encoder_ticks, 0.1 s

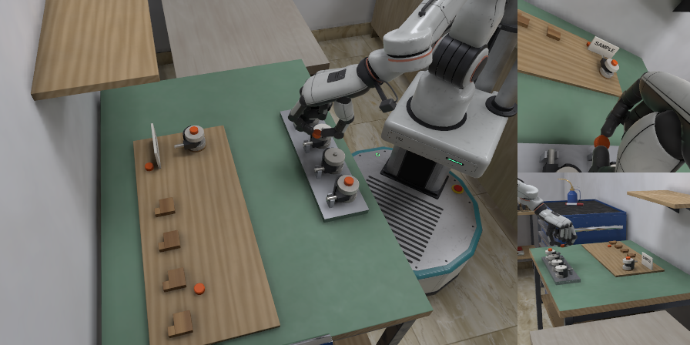R joints 12 -15 134 -64 57 74, 449 -202 109, 3 -6 -100, 32 -95 7, 7, tips 25 46 155, 25 84 157, 9 64 89, -15 61 80, -31 59 73. Torso joints 384. Base. Camera 1125 85 827, -53 -36 -77, -55 84 -1
2182,1882,3571,1322,2694,2890,7,25,46,155,25,84,157,9,64,89,-15,61,80,-31,59,73,384,0,0,2048

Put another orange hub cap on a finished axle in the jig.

2113,1868,3595,1321,2740,2922,0,25,49,153,27,80,155,9,64,89,-15,61,79,-30,59,73,384,0,0,2048
